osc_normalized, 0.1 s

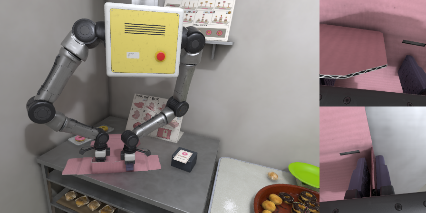R 17 54 31, 0 0 -100, -100 2 0, 13. L 86 208 15, 0 0 -100, 100 -1 0, 90. Base. Camera -911 87 722, 92 -18 -34, -17 -98 5

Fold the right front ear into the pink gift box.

[-0.002, 0.007, 0.000, -0.002, -0.005, -0.003, 0.78, 0.000, 0.000, 0.000, 0.000, 0.000, 0.000, -0.91, 0.000, 0.000, 0.000]
